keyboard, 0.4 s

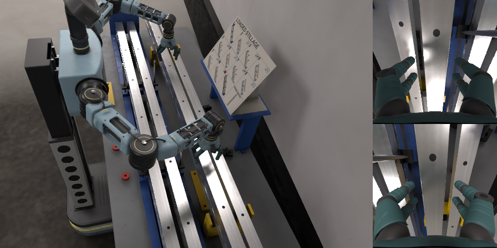R 169 1042 772, 0 100 0, 96 0 27, 74, tips 18 -45 131, 19 45 131, -19 45 131, -19 -45 131. L -26 1042 1476, 0 100 0, -96 0 -27, 74, tips 18 45 131, 19 -45 131, -19 -45 131, -19 45 131. Base. Camera 1265, 6 74 67, 100 -8 0

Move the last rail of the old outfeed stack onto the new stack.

R> d67 f3 w18 j2 L> d67 f4 w19 j2
